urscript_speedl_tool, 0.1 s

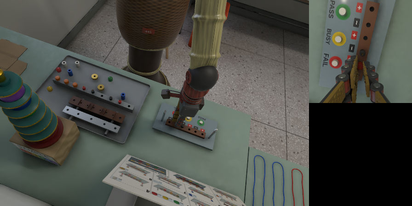R 181 684 352, 0 100 1, -8 1 -100, 10. Base. Camera 743, 11 84 53, 99 -13 0

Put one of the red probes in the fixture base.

speedl(in_tool([0.000, -0.002, 0.007, 0.00, 0.00, 0.00]), a=5)
rq_move(254)
set_base([0.000, 0.000, 0.00])
